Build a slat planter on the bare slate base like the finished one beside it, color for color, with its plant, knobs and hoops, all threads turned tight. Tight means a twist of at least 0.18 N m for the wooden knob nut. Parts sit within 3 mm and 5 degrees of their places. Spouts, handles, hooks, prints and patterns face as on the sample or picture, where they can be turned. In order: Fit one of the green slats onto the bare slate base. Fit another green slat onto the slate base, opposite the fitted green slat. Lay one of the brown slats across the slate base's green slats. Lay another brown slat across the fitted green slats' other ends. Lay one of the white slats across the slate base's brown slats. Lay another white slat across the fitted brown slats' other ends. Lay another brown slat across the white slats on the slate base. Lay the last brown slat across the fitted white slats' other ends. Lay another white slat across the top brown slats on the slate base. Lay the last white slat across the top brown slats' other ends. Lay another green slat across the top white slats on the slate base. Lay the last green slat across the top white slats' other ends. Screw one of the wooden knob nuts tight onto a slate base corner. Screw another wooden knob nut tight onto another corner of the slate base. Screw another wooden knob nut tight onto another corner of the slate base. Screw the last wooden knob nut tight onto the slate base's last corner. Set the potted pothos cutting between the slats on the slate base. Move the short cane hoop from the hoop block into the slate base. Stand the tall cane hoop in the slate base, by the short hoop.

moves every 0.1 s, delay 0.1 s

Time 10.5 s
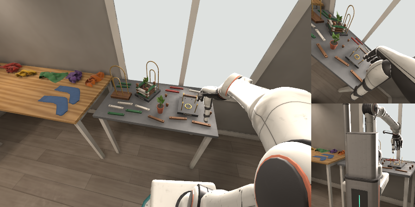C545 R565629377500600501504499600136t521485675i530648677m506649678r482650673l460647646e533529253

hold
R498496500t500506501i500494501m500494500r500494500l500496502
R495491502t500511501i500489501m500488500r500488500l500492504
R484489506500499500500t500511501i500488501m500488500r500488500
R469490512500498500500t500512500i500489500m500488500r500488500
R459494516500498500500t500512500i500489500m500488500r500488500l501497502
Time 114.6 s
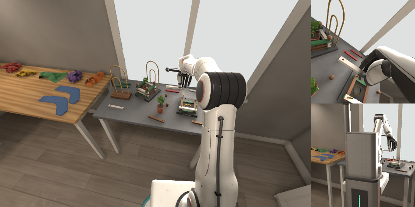C545 R543643448503600500522500598012t522551676i530584678m506584678r482578672l461582655e537548315

R553505499
R551507499501502499500
R546510499501502499500
R538514498
R523515497
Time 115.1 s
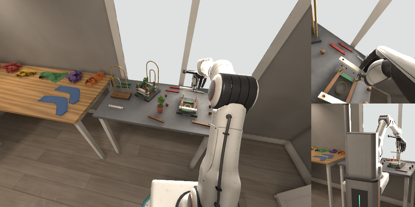C545 R573648448503600499525500597012t522551676i530584678m506584678r482578672l461582655e547551318

R509512498
R501506499
R500502499
hold
hold
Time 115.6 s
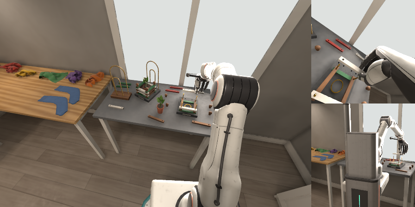C545 R577653448503600500525500597012t522551676i530584678m506584678r482578672l461582655e550553319

hold
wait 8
R499499500
hold
R499499499
hold
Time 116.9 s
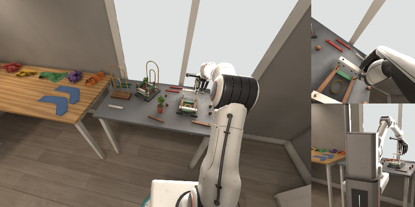C545 R577653448503600500525499597012t522551676i530584678m506584678r482578672l461582655e549554320

Rm500492497
hold
R499502495501500499500
R498506492502499498500
R498507494502499498500
R499507497
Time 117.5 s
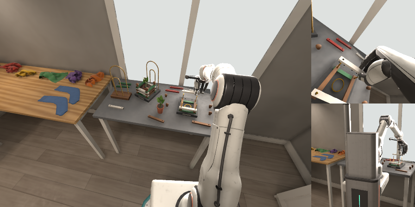C545 R576654447505600501524498597012t522551676i530584678m505584678r482578672l461582655e549552318

R500507499501500500500
R500508499
R501508499
R500506499
R500503498
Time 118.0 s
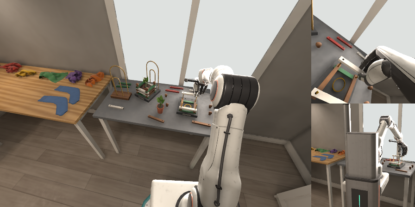C545 R576659446506600503524496597012t522551676i530584678m505584678r482578672l461582656e549553319

Rt501517495m501491496
hold
hold
hold
R500503500
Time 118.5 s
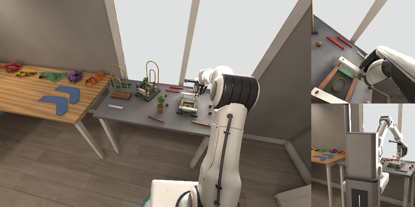C545 R576660446506600503524496597013t521550676i530584678m506584678r482578672l461582655e549553319

R500509499
R500516499500500501500
R501521499501500502500
R501524499501500502500
R500524498501500502500
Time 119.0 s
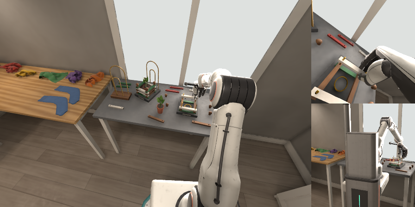C545 R576668446504600503524496597013t521550676i530584678m506584678r482578672l461582655e550555321

R500517499
R500510499
R500504499
hold
hold
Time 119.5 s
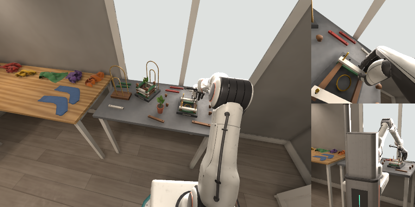C545 R576675446502600504524496597013t521550676i530584678m506584678r482578672l461582656e551558324

Rt501509497i499494498m500496498
Rt500499500i500499500m500499500
Ri500501500m500501500r500501500l500501500
Rt500499500i500502500m500502500r500502500l500502500
Rt500499500i500502500m500503500r500503500l500503500
Rt500498500i500503500m500503500r500504500l500504500
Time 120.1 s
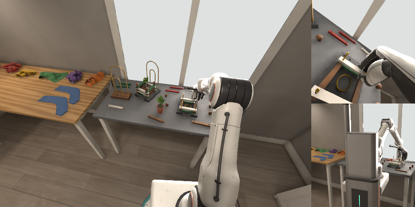C545 R576675446502600504524496597016t521548677i530585678m506585678r482579672l461583655e551558324

Rt500495500i500504500m500504500r500509500l500508500
Rt500494500i500503500m500502500r500509500l500509500
Rt500494500l500506500
hold
hold
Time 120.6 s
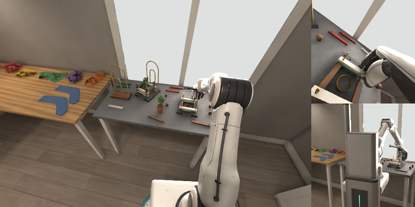C545 R576675446502600504524496597025t521543676i530590678m506589678r482589672l461593656e551558324

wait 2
Rt500499501
R500496499
R500490499
R499479501t500501500
R497466504500501500500t500502500
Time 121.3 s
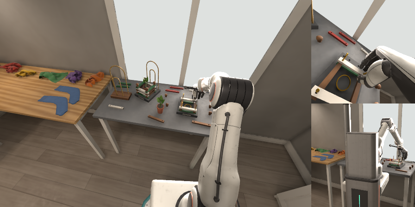C545 R576673446502600504524496597027t521541677i530590678m506589678r482590672l460593656e551558323

R488461501499503500500
R476463493499505501500
R467471482499506500500
R463481472499506500500
R461490466499505500500
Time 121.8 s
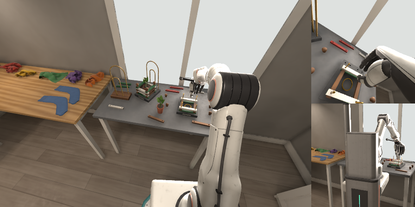C545 R565655442502600503532497595025t521543677i530590678m506589678r482590672l460593656e545549315

R461495464499504500500
R463499464498503501500
R463502463498503501500
R463504464
R461506463498502501500
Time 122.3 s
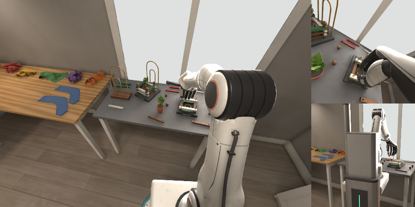C545 R544654423501600502539497592025t521543677i530590678m506589678r482590672l460593656e536539300

R462508464498502501500
R462510466
R461514467499501501500
R460518469498502501500
R461522474
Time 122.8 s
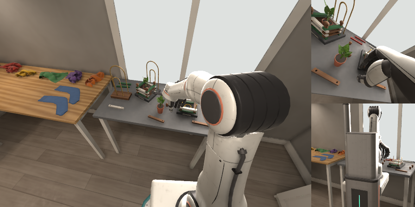C545 R525658406501600502541498591025t521543677i530590678m506589678r482590672l460593656e530534290

R462529479
R468534487
R476537495
R486532500500500501500
R494522500
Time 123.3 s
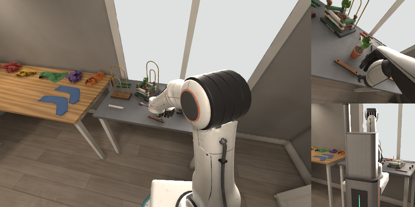C545 R506676398501600500542500591025t521543677i530590678m506589678r482590672l460593656e522537296

R498512499
hold
hold
hold
hold
hold
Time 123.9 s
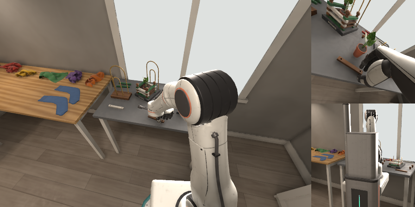C545 R504681398500600500542500591025t521543677i530590678m506589678r482590672l460593656e520540300

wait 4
R502499500
hold
hold
hold
R501502503
R501507507
R501512509500501500500
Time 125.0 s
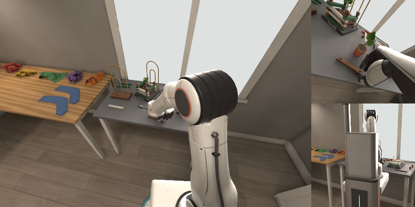C545 R505682399500600500542500591025t521543677i530590678m506589678r482590672l460593656e520540301

R501514508
R501513504
R501510500
R501506498
hold
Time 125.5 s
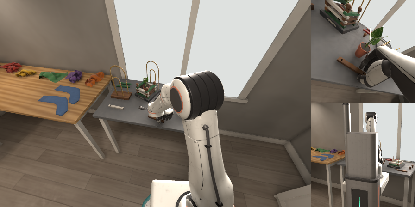C545 R505688402500600500543500590025t521543677i530590678m506589678r482590672l460593656e518545308

hold
Rt500504500i500496500m500497500r500498501l500496499
Rt500506500i500494500m500495500r500496501l500494499
Ri500494500m500495500r500496500l500494500
Rt500508499i500494500m500495500r500494500l501495500
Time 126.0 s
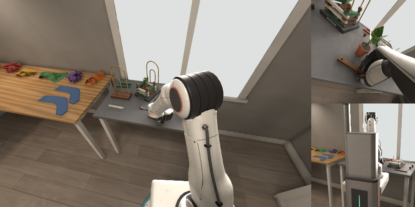C545 R505689402500600500543500590019t521545677i530586678m506586678r482587673l460589655e518545308

Rt500508499i500494500m500495500r500494500l501495500
Rt500503499i500499499m500495500l500495500
Rt501507498i499496498m500499499r500494500l500495500
Rt502515495i499493497m500498498
Rt502523492i499488496m500496497
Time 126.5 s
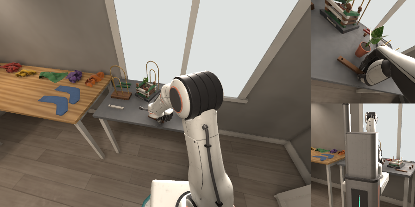C545 R505689402500600500543500590015t521547677i530583678m506582678r482579673l461581655e518545308

Rt502524492i499487496m500494497
Rt502522493
hold
hold
R502494499
